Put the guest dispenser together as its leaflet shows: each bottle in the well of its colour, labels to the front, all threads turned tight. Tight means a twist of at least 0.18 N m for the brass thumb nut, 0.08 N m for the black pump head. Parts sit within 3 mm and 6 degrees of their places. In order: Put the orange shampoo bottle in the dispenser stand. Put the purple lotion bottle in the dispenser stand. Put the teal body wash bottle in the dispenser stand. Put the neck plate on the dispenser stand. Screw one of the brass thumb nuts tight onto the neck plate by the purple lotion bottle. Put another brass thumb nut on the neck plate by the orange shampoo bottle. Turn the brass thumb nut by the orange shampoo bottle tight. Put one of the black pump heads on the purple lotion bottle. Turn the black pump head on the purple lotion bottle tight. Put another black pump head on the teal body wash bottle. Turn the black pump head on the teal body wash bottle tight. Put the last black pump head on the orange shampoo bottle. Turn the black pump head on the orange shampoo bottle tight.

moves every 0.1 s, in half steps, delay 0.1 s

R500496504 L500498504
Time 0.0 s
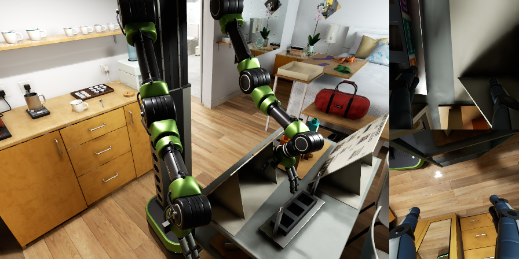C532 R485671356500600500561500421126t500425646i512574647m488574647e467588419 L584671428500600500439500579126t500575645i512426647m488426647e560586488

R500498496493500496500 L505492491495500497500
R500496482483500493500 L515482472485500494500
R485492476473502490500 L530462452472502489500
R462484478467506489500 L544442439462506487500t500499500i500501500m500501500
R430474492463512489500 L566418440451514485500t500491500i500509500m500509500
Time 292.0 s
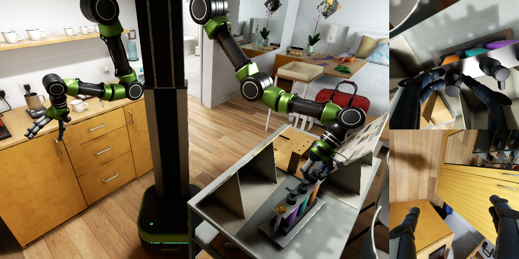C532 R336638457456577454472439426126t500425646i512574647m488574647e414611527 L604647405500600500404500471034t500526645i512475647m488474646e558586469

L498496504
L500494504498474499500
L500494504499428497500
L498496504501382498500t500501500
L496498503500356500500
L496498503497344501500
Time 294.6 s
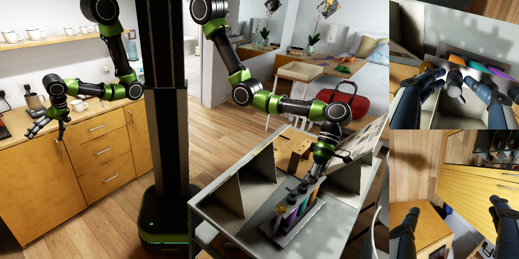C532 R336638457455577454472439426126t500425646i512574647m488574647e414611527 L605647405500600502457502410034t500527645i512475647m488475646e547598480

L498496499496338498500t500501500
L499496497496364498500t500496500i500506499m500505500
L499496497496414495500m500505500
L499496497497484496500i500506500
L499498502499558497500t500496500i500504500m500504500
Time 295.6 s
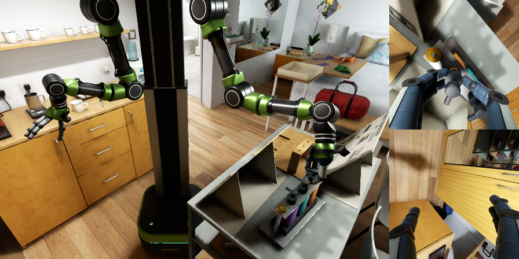C532 R336638457456577454472439426126t500425646i512574647m488574647e414611527 L604647405501600502468502405022t500520644i512481646m488481645e548597479

L497494501498662504500t500501501i500500501m500500501
L496494503498610504500t500503500i500498500m500498500
L496494500498516504500t500504500i500497500m500497500
L496496503499428502500t500503500i500496500m500496500
L498496504499372502500i500497500m500497500
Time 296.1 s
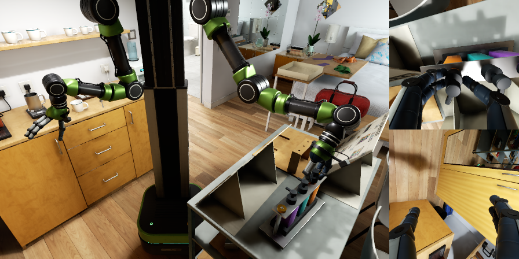C532 R336638457455577454472439426126t500425646i512574647m488574647e414611527 L604647405501600500415501448028t500524645i512478646m488479646e555591474

L496496503499348502500i500497500m500497500
L496496503497340501500t500501500
L497498501498338499500
L498498499496338498500
L499496497495366497500
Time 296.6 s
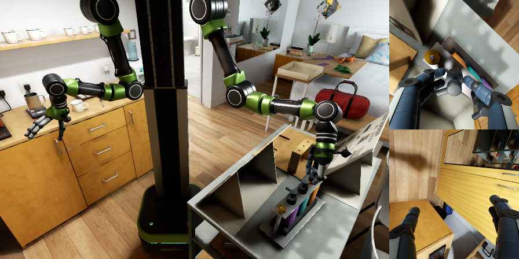C532 R336638457456577454472439426126t500425646i512574647m488574647e414611527 L604647405499600502501502400033t500526645i512475646m488475646e542601482

L500496496496412495500
hold
Lm500499500
Lt500501500i500499500
hold
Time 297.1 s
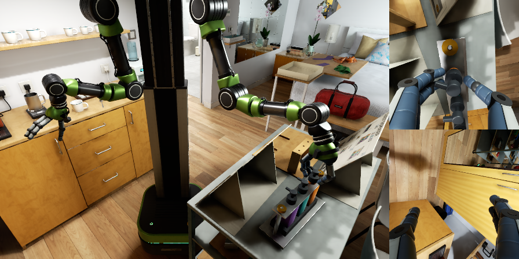C532 R336638457456577454472439426126t500425646i512574647m488574647e414611527 L605647405500600500548500412034t500526645i512475646m488475646e539603484

hold
L498498504500502500500t500496500i500504500m500504500
L498496504499510502500
L498498504499550502500i500504500
L498498504500598500500t500497500i500504500m500504500
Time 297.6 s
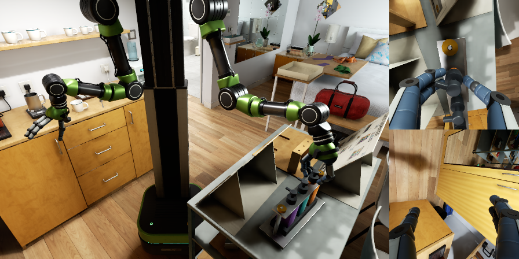C532 R336638457456577454472439426126t500425646i512574647m488574647e414611527 L604647405500600500542500409028t500523645i512478646m488478646e539603484

L499498502500634500500t500501500i500499500m500499500
L499498502497652501500t500493498i500505499m500505499
L498496499497658501500t500482494i500513496m500513496
L497496501496662503500t500478491i500517494m500516494
L497494501496662503500t500486495i500509497m500510497
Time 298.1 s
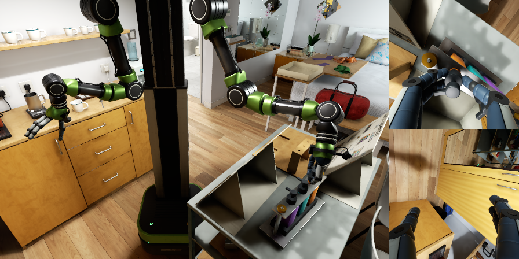C532 R336638457456577454472439426126t500425646i512574647m488574647e414611527 L604647405501600501447502415022t500520644i512481646m488481646e550596478

L496494503498646504500t500498499i500500499m500501499
L496494503498564504500t500506501i500493501m500494501
L496494503498470504500t500507502i500493501m500493501
L498496504499394502500t500507502i500493501m500494501
L496496503500358500500t500504500i500497500m500497500
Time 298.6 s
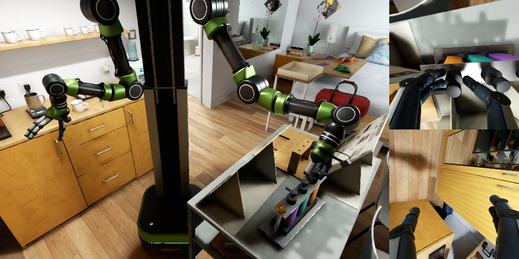C532 R336638457455577454472439426126t500425646i512574647m488574647e414611527 L605647405500600500424501435035t500526646i512475647m488474647e554592475

L496496503500344500500t500501500i500499500
L496496500497340501500
L498498499498338499500
L499498497496346498500t500496500i500504500m500504500
L500496496496388498500t500495500i500505500
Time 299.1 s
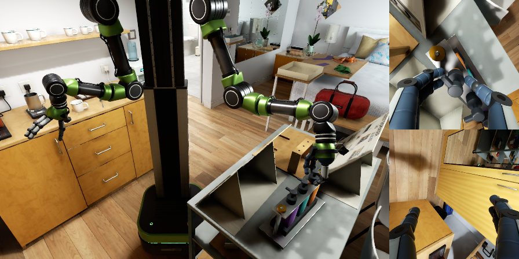C532 R336638457456577454472439426126t500425646i512574647m488574647e414611527 L604647405499600502521502402036t500527646i512474647m488474646e542602483

L499496497496444495500t500495500i500505500m500504500
L497496501497524496500t500495500i500505500m500504500
L496498503499588497500m500504500
L499498502500632500500t500494498i500504499m500504499
L499498502497652501500t500487495i500509497m500508498
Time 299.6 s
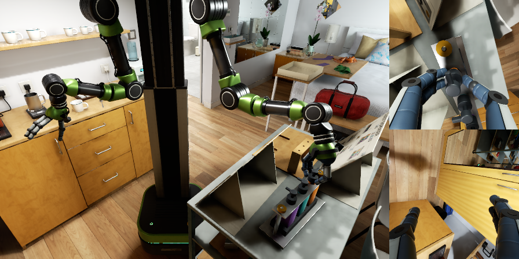C532 R336638457456577454472439426126t500425646i512574647m488574647e414611527 L604647405500600501509501400025t500522646i512480647m488480646e542601483

L500498500497658501500t500483493i500511496m500510497
L499496502496662503500t500488495i500508497m500507497
L497496501496662503500t500497499i500502499m500502499
L496494503498646504500t500502501i500499500m500499500
L496494503498564504500t500504501i500498501m500497501
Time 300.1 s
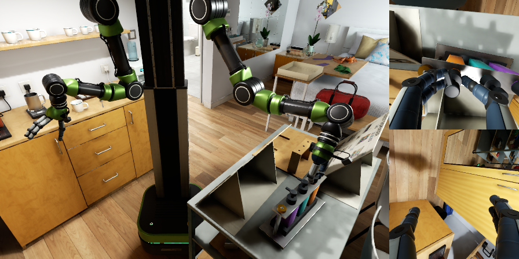C532 R336638457456577454472439426126t500425646i512574647m488574647e414611527 L605648405501600500417501444025t500521645i512479646m488480646e555591473

L497496501498470504500t500504500i500496500m500496500
L496498503499394502500t500504500i500496500m500496500
L496496503500358500500t500503500
L496496503500344500500i500498500
L497496501497340501500
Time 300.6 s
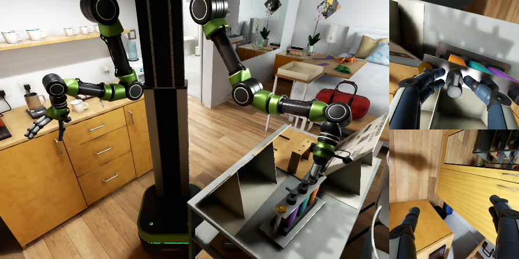C532 R336638457455577454472439426126t500425646i512574647m488574647e414611527 L605647405500600501447501415034t500526645i512475646m488475646e552595477

L498498499498338499500t500501500i500499500
L499496497496346498500t500496500i500504500m500503500
L497496496495388497500t500495500i500505500m500504500
L499496497496446495500t500495500
L497498501499524497500t500496500i500504500m500504500
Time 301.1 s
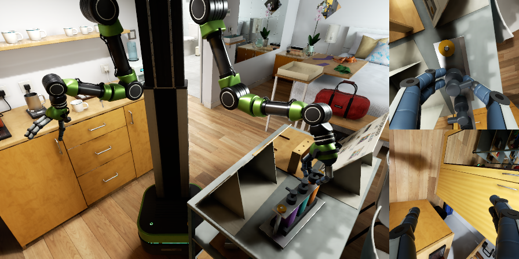C532 R336638457456577454472439426126t500425646i512574647m488574647e414611527 L604647405499600500543500410028t500523646i512478647m488478646e539603484

L499498502501588498500t500495499i500504499
L499498502500632500500t500486494i500511496m500509497
L499498502497652501500t500478490i500518493m500515494
L500496500497660501500t500480491i500516494m500513495
L499496502495662502500t500487495i500512496m500508497
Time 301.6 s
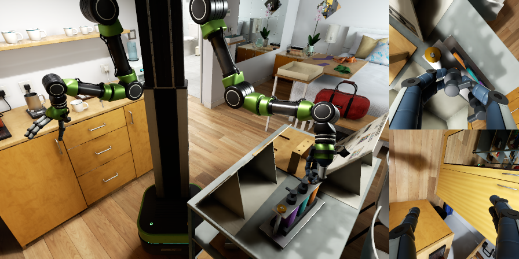C532 R336638457456577454472439426126t500425646i512574647m488574647e414611527 L604648405500600502478502403022t500520644i512479646m488482645e545600481

L499494502496662503500t500496499i500504499m500502500
L497494501495654504500t500502500i500499500m500499500
L497494501498614504500t500503500i500498500m500497500
Lt500503500i500497500m500496500
Lt500502500i500497500
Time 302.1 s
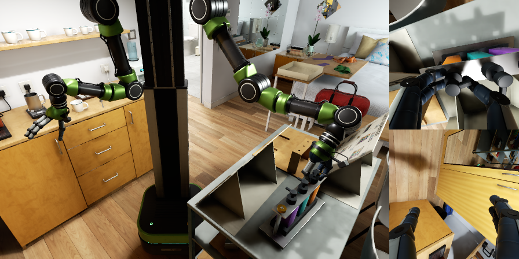C532 R336638457456577454472439426126t500425646i512574647m488574647e414611527 L604648405501600500406500467028t500523645i512477646m488479645e558587470

L496496503501510503500t500502500
Lm500498500
Lt500502500
Lt500502501m500498501
Li500499500m500498501
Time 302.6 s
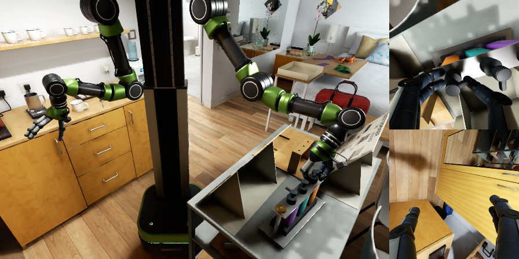C532 R336638457456577454472439426126t500425646i512574647m488574647e414611527 L604647405499600500404499471035t500527645i512475646m488475646e559586469

hold
L498496504501494498500
L498496504501452498500
L498496504499404497500
L498498504499366497500
L496498503498348499500
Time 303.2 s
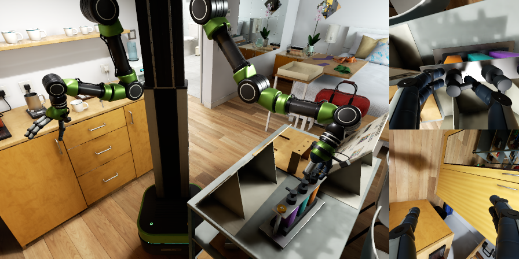C532 R336638457455577454472439426126t500425646i512574647m488574647e414611527 L605648405501600501423502436036t500527646i512474646m488475646e554592474

L497496501497340501500
L496496500497338501500
L496496498496338498500
L496496498496346498500t500496500i500504500m500504500
L499496497496388495500t500495500i500505500m500505500
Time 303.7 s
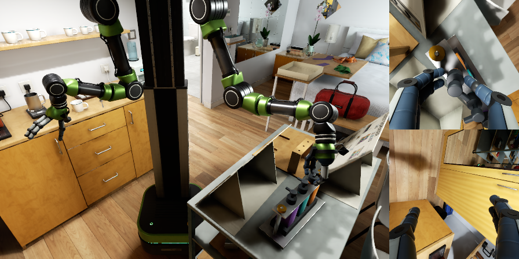C532 R336638457455577454472439426126t500425646i512574647m488574647e414611527 L604647405499600502521502402034t500526646i512474646m488475647e541602483

L499496497496444495500t500495500
L500498500497524496500t500495500i500505500m500504500
L499498502500588500500t500497499i500502500m500502500
L499498502500632500500t500490496i500508498m500507498
L499498502500652500500t500483493i500513495m500511496
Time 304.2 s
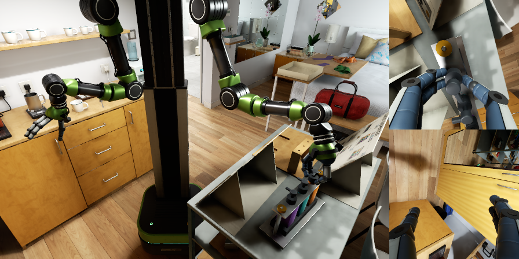C532 R336638457456577454472439426126t500425646i512574647m488574647e414611527 L604647405500600502510502400025t500522645i512479647m488481646e542601483

L499498502497660501500t500484494
L499496502496662503500t500489496i500509497m500507497
L499496502496662503500t500497499i500503499m500502499
L497494501498646504500t500501500i500499500m500499500
L497496501498564504500t500503500i500498500m500497500
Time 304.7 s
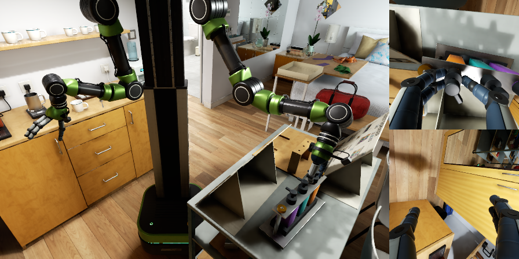C532 R336638457456577454472439426126t500425646i512574647m488574647e414611527 L604648405502600500417502444025t500521645i512478646m488481646e555591474

L498496499498470504500t500504500i500496500m500496500
L497496501499396502500i500496500m500496500
L496496503500358500500t500503500
L496496503499344502500m500497500
L496496503497340501500m500497500
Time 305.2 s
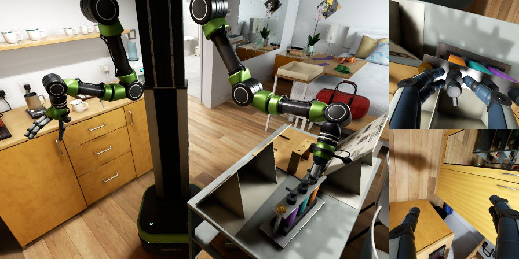C532 R336638457455577454472439426126t500425646i512574647m488574647e414611527 L605648405501600502457502410034t500526645i512474646m488476646e549597479

L497496501496340498500t500501501m500498501
L498498499496348498500t500497501i500504500m500503501
L499496497496388495500
L499496497496444495500t500495500i500505500m500505500
L498498499499522497500t500495500i500505500m500505500
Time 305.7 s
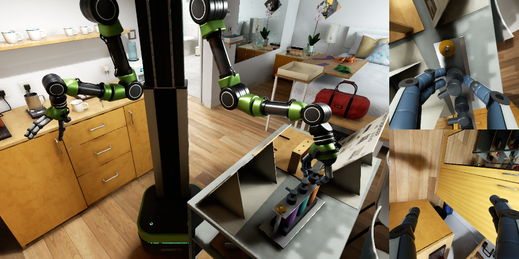C532 R336638457456577454472439426126t500425646i512574647m488574647e414611527 L604647405500600500543500410029t500524646i512477646m488478647e539603484

L497498501500588500500t500499500i500501500m500501500
L499498502500632500500t500491497i500506498m500506498
L499498502497652501500t500483493i500512496m500512496
L498498499497660501500t500481492i500513495m500513495
L497496501497662501500t500487495i500508497m500509497
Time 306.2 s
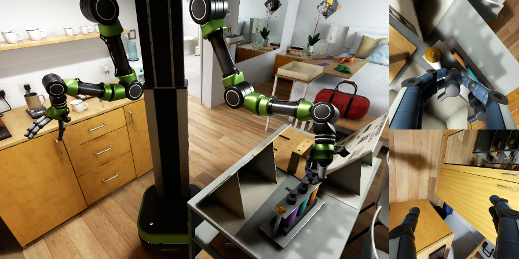C532 R336638457456577454472439426126t500425646i512574647m488574647e414611527 L604648405501600502468502405022t500520645i512480646m488481646e547598480

L497496501496662503500t500497499i500502499m500503499
L496494503498646504500t500502501i500499500m500499500
L496494503498564504500t500504501i500498500m500498500
L497496501498470504500t500504500i500496500m500496500
L496496503499396502500t500504500i500496500m500496500
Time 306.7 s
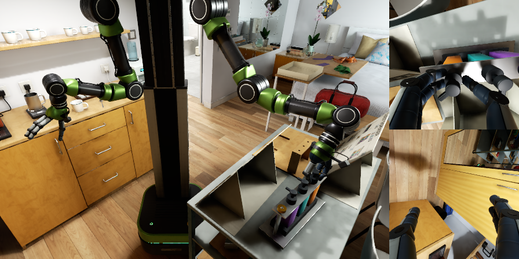C532 R336638457455577454472439426126t500425646i512574647m488574647e414611527 L604648405501600500415501448028t500524645i512478646m488479646e555590473

L496496503499358502500i500498500m500496500
L496496503499344502500i500499500
L497496501497340501500t500501500i500499500
L498498499498338499500
L498498499496346498500
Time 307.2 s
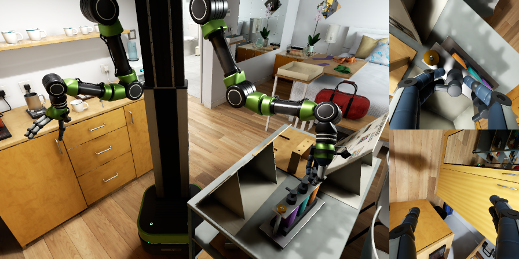C532 R336638457456577454472439426126t500425646i512574647m488574647e414611527 L604648405499600502500502400034t500526645i512475646m488475646e544601482

L499496497496388495500i500499500
L499496497496436495500
Li500499500
Lm500499500
hold
